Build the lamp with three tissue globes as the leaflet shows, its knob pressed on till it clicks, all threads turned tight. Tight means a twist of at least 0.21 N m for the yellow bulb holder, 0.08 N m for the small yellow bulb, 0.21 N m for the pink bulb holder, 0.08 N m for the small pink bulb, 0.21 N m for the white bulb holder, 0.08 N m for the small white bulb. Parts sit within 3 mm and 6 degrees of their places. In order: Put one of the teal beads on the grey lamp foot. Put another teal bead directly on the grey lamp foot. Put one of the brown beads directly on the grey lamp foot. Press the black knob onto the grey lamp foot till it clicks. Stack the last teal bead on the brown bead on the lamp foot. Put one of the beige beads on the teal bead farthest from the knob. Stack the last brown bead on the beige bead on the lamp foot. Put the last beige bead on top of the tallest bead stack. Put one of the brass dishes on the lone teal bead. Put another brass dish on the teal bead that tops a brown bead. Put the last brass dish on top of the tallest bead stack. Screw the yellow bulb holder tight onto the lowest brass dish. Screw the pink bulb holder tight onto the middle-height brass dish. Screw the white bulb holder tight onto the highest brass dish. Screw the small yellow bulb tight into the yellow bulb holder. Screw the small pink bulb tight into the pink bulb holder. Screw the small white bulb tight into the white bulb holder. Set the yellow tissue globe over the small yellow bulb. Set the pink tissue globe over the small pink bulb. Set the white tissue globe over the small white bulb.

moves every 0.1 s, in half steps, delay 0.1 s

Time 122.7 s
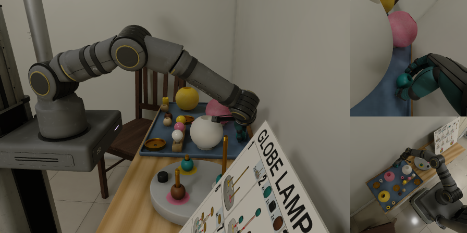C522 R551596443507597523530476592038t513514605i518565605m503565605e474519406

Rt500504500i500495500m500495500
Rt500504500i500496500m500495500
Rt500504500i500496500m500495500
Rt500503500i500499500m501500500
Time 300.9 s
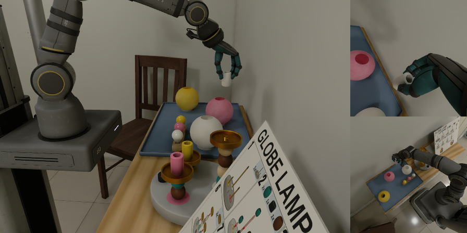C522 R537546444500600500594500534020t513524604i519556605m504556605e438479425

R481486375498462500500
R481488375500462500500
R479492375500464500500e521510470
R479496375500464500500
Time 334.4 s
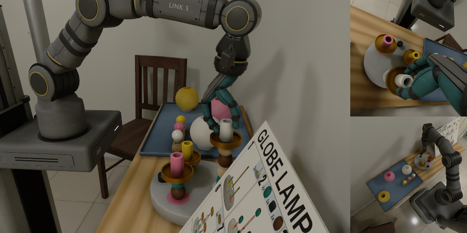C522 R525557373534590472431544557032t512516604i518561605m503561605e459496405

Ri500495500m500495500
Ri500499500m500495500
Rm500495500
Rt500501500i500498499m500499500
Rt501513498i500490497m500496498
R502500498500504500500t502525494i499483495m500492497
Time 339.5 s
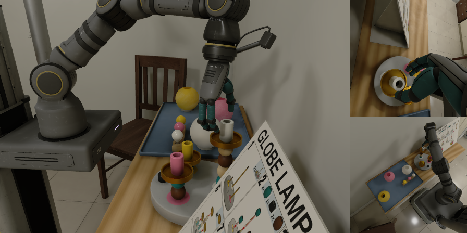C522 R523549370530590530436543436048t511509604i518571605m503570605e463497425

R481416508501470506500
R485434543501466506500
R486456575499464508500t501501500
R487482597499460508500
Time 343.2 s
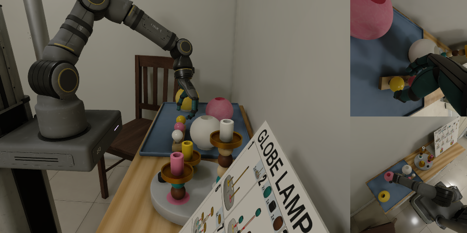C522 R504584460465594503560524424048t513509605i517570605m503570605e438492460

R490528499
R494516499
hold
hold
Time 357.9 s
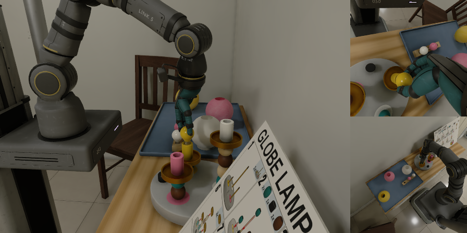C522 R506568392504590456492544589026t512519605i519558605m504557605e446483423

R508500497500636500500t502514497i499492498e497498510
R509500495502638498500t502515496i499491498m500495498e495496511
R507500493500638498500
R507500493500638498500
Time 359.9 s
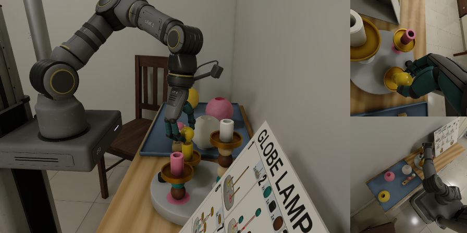C522 R505569392538590522423544453025t513520604i518559606m504557605e456500454

R499500506502626500500
R499500506502608502500e526532501
R500498502502572500500
R500498500
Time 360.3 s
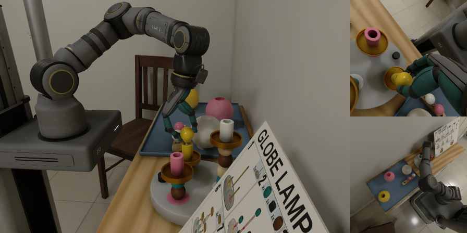C522 R505569392543590495410544507025t513520604i518559606m504557605e459505455

hold
hold
hold
hold
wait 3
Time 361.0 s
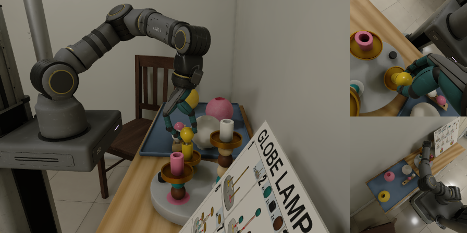C522 R505569392543590492411544515027t513519604i518560606m503558605e460506455

Rt501507499i499495499m500497499
Rt499500500i500499500m500499500
Rt500499500i500501500m500501500
R498498498500496500500t500499500i500502500m500502500
R500498496500474500500t501498500i500502500m500502500
R501498494500446500500t501497500i500503500m500503500
R501500492500410500500t500492500i500507500m500508500
R503500490500384502500t500494500e480472496
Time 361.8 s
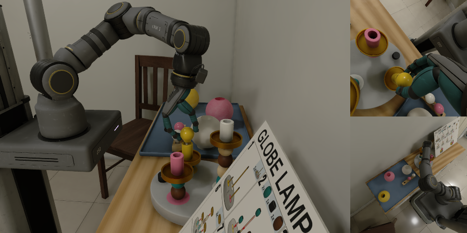C522 R505568391544590505411544490036t513515605i518564606m503563606e459504455

R505500490500370502500e475466491
R507498493500364500500e473462485
R509498493500362500500t500499500
R509500495500362500500
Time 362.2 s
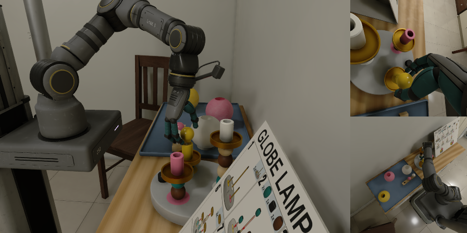C522 R506568391526590535447544428044t513511604i518568606m503568606e454497452

R508500497498362500500
R508500499500364500500
R510498503500364500500
R510498503500362500500
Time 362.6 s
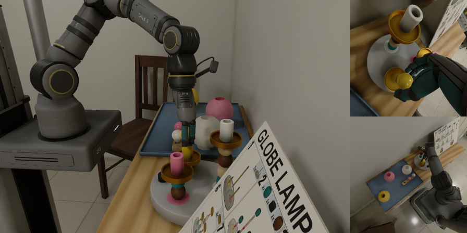C522 R506569391495590543510544411044t513511604i518568606m503568606e450490446

R508498505500362500500e474468441
R506500505500362500500e480476444
R505500507500364498500
R503498506500364498500
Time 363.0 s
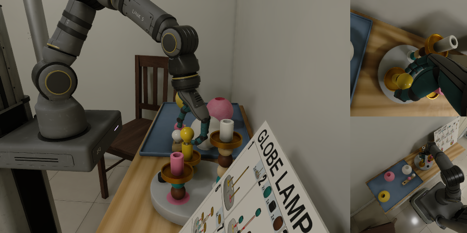C522 R506569392464590525574544449044t513511604i518568606m503568606e445484435

R501498508500362500500
R499498508500362500500
R497500508500362500500e507500477
R495500506500362500500e510502483
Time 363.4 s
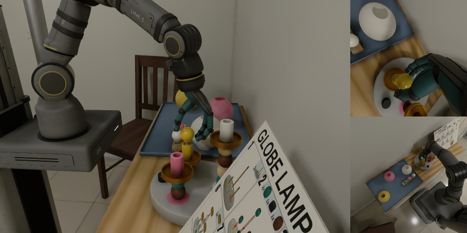C522 R506568392458590489587544522044t513511604i518568606m503568606e444482427

R493500505500362500500
R492500503500362500500
R492500503502362500500
R490500499500362502500
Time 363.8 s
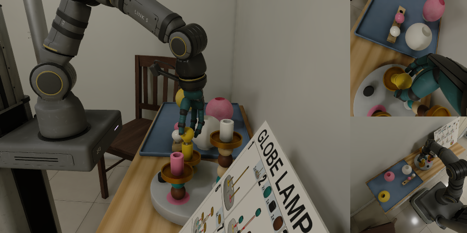C522 R506568392485590459532544584044t513511604i518568606m503568606e445483423

R492500497500362502500
R492500495500366500500
R492498495500376500500e500502500
R494498495500392500500
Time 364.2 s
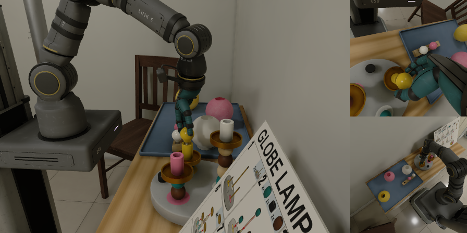C522 R505569392516590459467544584044t513511604i518568606m503568606e445483422

R496500498500428502500
R500500498
hold
hold
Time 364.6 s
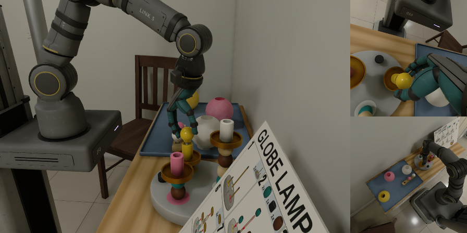C522 R505568392531590469436543563044t513511604i518568606m503568606e445483422

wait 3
R500500500
hold
hold
R502502500t500505500i500495500m500494500
R502504500
Rt500505500i500494500m500494500
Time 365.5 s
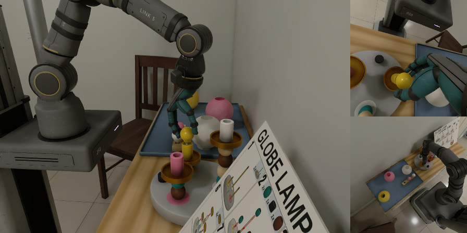C522 R505569392530590469436543564043t513512605i518567606m503566606e445483422

Rt500504500i500493500m500494500
Rt499504500i500493500m500494500
Rt499504500i500492500m500494500
Rt500504500i500497499m500494500
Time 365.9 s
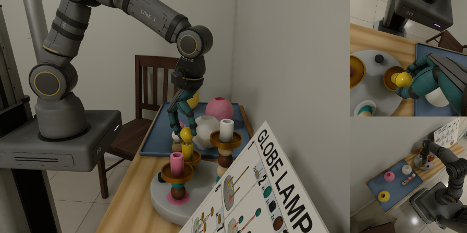C522 R505569392530590469436543564029t513517605i518559606m503558606e446483422

Rt500502499i499495498m500499499
Rt501508498i499492497m500498498
R500500500500504500500t501513497i499489497m500496498
R502498500500526500500t501514497i499488497
R504498502500554498500
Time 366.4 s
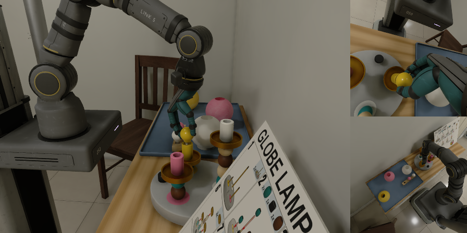C522 R505569392529590468439543567025t513519604i518557605m503556605e446483422

R506498503500590498500
R508498503500616500500
R510498501500630500500
R510498499500636500500
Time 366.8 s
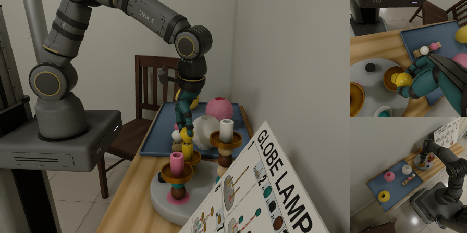C522 R506569392509590457482544588025t512519604i518557606m503556605e446483422

R508498497500638498500e496498514
R508498497500638498500
R507498495500638498500
R507498493502638500500
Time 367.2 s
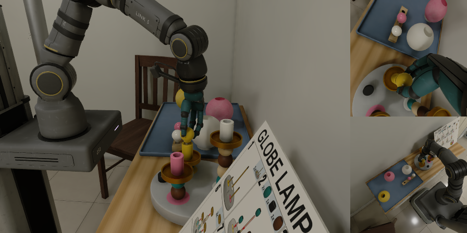C522 R506569392470590468562544565025t512519604i517557606m503556605e445483425

R505498490502638498500
R503498490500638500500e495498528
R501498490500636500500e496500536
R499498492500636500500e500504540
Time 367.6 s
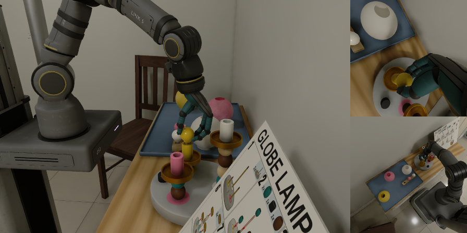C522 R506569392456590502590544497025t512519604i517557606m503556605e444483429

R497498492500638500500e503508545
R495498493500638500500e508514553
R493498493498638500500
R492498495498638500500
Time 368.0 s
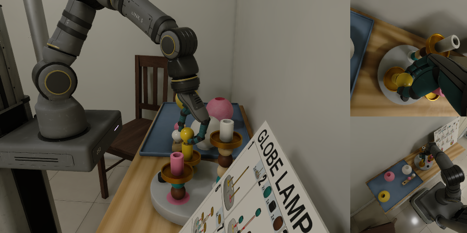C522 R506569391469590531564544437025t511519604i517557606m503556605e445484435

R492498497500638500500
R490498499500638500500e531546564
R490498501500638500500e534552560
R492498503500638502500
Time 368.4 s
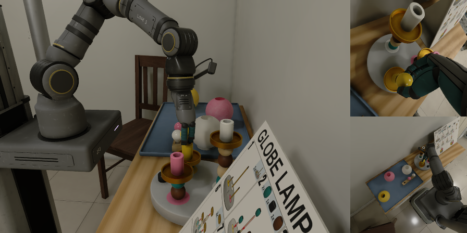C522 R505570391508590543485544411025t512519604i517558606m503556605e451492448

R493498505500638502500
R493498507502636500500
R495498508500636500500
R497500508502636500500
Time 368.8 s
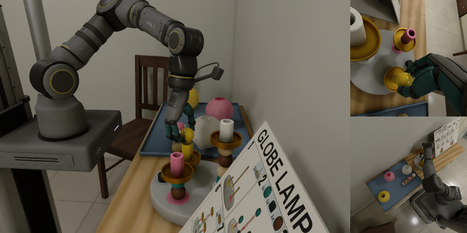C522 R505569392535590526429544445025t512520604i517558606m503557606e455499453

R497500508502626500500e529540507
R499500508502610500500t503512497m501494498
R499498506502570500500
R500498502502534500500
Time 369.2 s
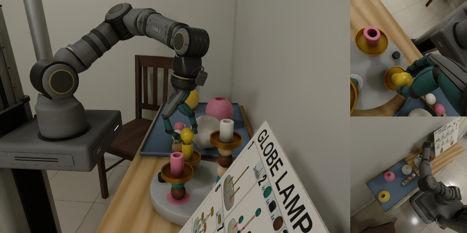C522 R505570392543590494411544512025t514519604i518558606m503556605e460507455

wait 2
R500498498500500500500
Rt500509498i500491498m500497499
Rt500503499i500497499m500499499
Rt500499500i500501500m500501500
Rt500499500i500501500m500501500
R500498500500496500500t500498500i500502500m500502500
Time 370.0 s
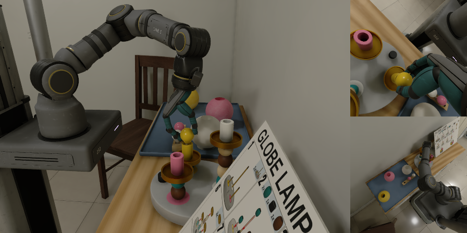C522 R505570392543590492412544516027t514518604i518559606m503557605e461507455

R500498498500474500500t500498500i500502500m500502500
R501500494500446500500t500495500i499506500m500507500
R501500492500410500500t500493500i500508500m500509500
R503500490500384500500t500495500i500506499
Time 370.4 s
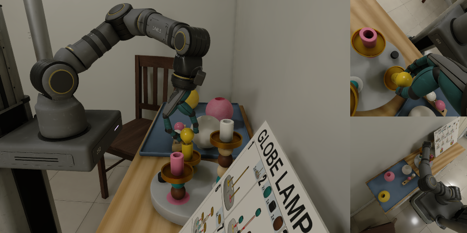C522 R505569392544590498410544503033t513516604i518562606m503560606e460505455

R505500492500368500500i500502499e475466493
R507498493500364500500t499499500
R507500495498362502500
R509498495498362500500
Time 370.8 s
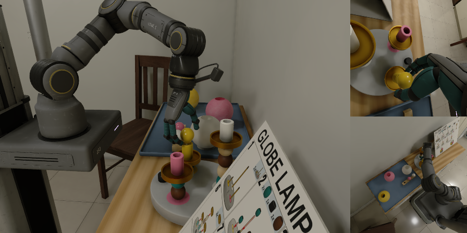C522 R506570392533590529433544441044t513511604i518568605m503568606e456499453

R510500497498362500500
R510498499500362500500
R510500501500362500500e470456444
R508500503500362500500e472462441
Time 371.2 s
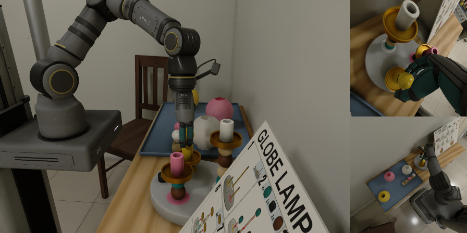C522 R506570392495590543511544411045t513511604i518567605m503568606e448489444

R508500505500362500500e476468441
R506498505500362500500
R505498507500362500500
R503498508500362500500
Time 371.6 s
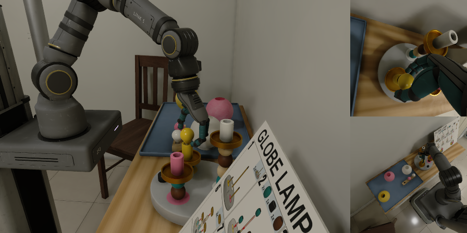C522 R506570392463590524574544449045t513511604i518567605m503568606e445483433

R501498508500364498500
R499498508500364498500
R497500508500362500500e507502477
R495500506500362500500e510504483
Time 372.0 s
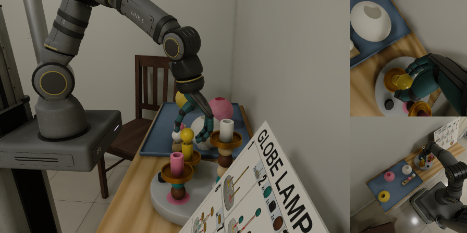C522 R506570393458590489587543522045t513511604i518567605m503568606e444482426

R493500505500362502500
R492500503502362500500
R492500501500362500500
R490500499500362500500
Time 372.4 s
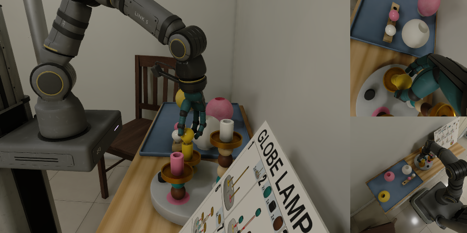C522 R506570393481590461540544581045t513511604i518567605m503568606e445483423

R492498499500362502500
R492498497500364502500
R492500495500374502500
R495500493500392500500e500500502
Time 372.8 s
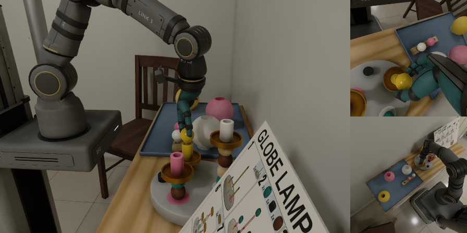C522 R505569393512590458475544586045t513511604i518567605m503568606e446483422

R496500496500428500500
hold
hold
hold
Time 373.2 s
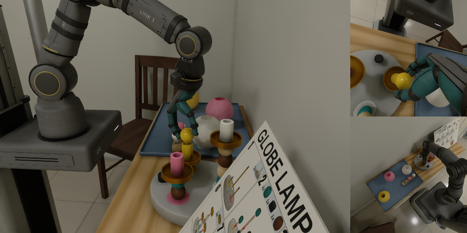C522 R505570392531590469436544563045t513511604i518567605m503568606e445483422

hold
Rt500505500i500495500m500494499
R500498498
Rt500505500i500495500m500495500
Rt500504500i500496500m500496500
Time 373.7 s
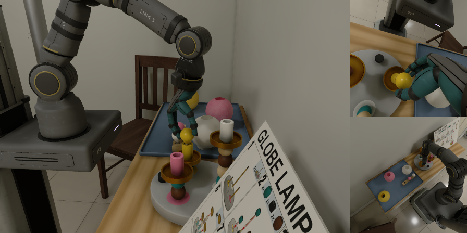C522 R505570392531590469436544563038t513514604i517564605m503563605e445483422

Rt500504500i500496500m500496500
Rt500504500i500496500m500495500
Rt500504500i500496500m500495500
Rt500499500i500501500m500495500
